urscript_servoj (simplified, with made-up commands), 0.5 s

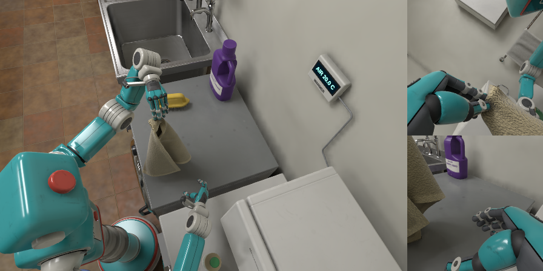R joints 82 36 -88 88 106 -29 32, 401 23 121, -29 70 -66, 92 38 0, 54, tips 10 -1 82, 14 62 83, 3 64 83, -8 64 81, -18 61 71. L joints 93 34 -11 59 122 -107 -34, 336 160 399, -3 -69 -72, 2 72 -69, 0, tips 11 -26 83, 15 -35 83, 4 -33 84, -8 -28 80, -17 -30 72. Torso joints 370. Camera 301 -180 906, 23 43 -87, 94 -34 8
right: servoj([1.4235, 0.6211, -1.5325, 1.5402, 1.8425, -0.5072, 0.5499])
right: rq_move(38)
right: set_thumb([0.010, -0.001, 0.082])
right: set_index([0.014, 0.062, 0.083])
right: set_middle([0.003, 0.064, 0.083])
right: set_ring([-0.008, 0.064, 0.081])
right: set_little([-0.018, 0.061, 0.071])
left: servoj([1.6247, 0.6007, -0.2006, 1.0292, 2.1266, -1.8761, -0.5959])
left: rq_move(255)
left: set_thumb([0.011, -0.026, 0.083])
left: set_index([0.015, -0.035, 0.083])
left: set_middle([0.004, -0.033, 0.084])
left: set_ring([-0.008, -0.028, 0.080])
left: set_little([-0.017, -0.030, 0.072])
set_torso([0.370])

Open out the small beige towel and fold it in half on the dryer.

right: servoj([1.3629, 0.3275, -1.3803, 1.1815, 2.0359, -0.8270, 0.0948])
right: rq_move(91)
right: set_thumb([0.010, 0.000, 0.082])
right: set_index([0.014, 0.061, 0.082])
right: set_middle([0.003, 0.062, 0.082])
right: set_ring([-0.008, 0.062, 0.081])
right: set_little([-0.018, 0.063, 0.070])
left: servoj([1.6245, 0.6012, -0.1998, 1.0312, 2.1276, -1.8759, -0.5942])
left: set_thumb([0.013, -0.054, 0.068])
left: set_index([0.013, -0.020, 0.076])
left: set_middle([0.003, -0.023, 0.078])
left: set_little([-0.018, -0.030, 0.072])
